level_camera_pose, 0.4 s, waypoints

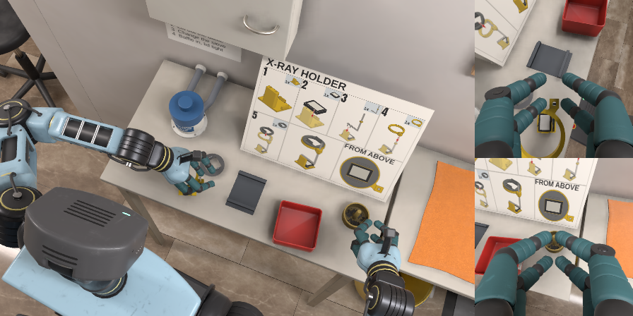R 300 1057 264, 10 64 76, 99 0 -13, 3, tips 18 -10 131, 19 9 131, -19 9 131, -19 -9 131. L -79 1119 414, 62 78 -3, -4 0 -100, 17, tips 19 17 131, 19 -17 131, -19 -17 131, -19 17 131. Base. Camera 1252, 0 92 38, 100 0 0
R575764316510564576599500487003t500500500i500500500m500500500r500500500 L480780353562578497496500400017t500500500i500500500m500500500r500500500 B500500500

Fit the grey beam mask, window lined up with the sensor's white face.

Rt500499500m500501501 L480778354562578497496500400018r500501500
